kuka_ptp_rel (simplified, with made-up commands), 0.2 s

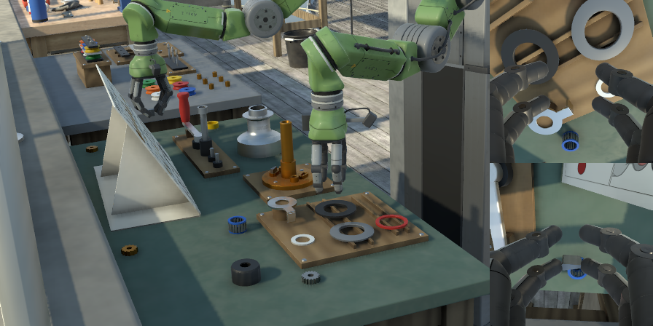R joints 28 31 11 63 133 130 118, 551 -451 116, 1 0 -100, 97 -23 1, 15, tips 18 -16 147, 18 15 146, -18 16 147, -18 -17 147. L joints 6 23 16 68 130 135 -17, 581 251 111, 0 0 -100, 77 64 0, 42, tips 18 29 147, 18 -29 147, -18 -29 147, -18 29 147. Torso joints 809. Base. Camera 1571 1319 686, -56 -76 -34, -79 61 -7

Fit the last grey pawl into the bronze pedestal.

R: PTP_REL {A1 -2.77, A2 -4.22, A3 7.70, A4 2.94, A5 -9.49, A6 12.97, A7 -8.56}
R: GRIP(14.9)
R: SET_middle({middle_x 0.0, middle_y -0.2, middle_z -1.0})
L: GRIP(42.6)
